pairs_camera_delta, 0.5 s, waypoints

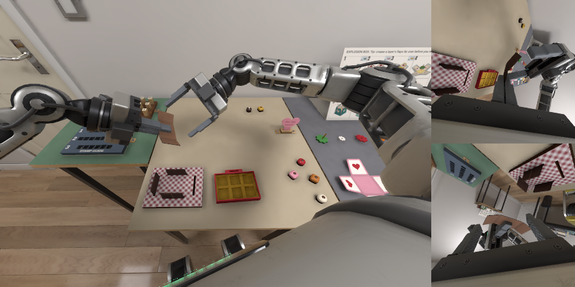R -96 -70 398, -79 61 6, 61 79 0, 95. L -132 -36 378, 77 15 62, 55 -64 -53, 1. Base. Head -20 50. Camera 1266, 0 -64 -77

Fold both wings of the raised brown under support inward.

R: position x=+10 y=+31 z=+13 rotation rx=-35.5 ry=+6.5 rz=+17.9 grip=+14 | L: position x=+0 y=+0 z=+0 rotation rx=-0.5 ry=-0.1 rz=+0.0 grip=-1 | base forward=+0 left=+0 turn_left=+0.0 | head pan=+0.2 tilt=+0.0
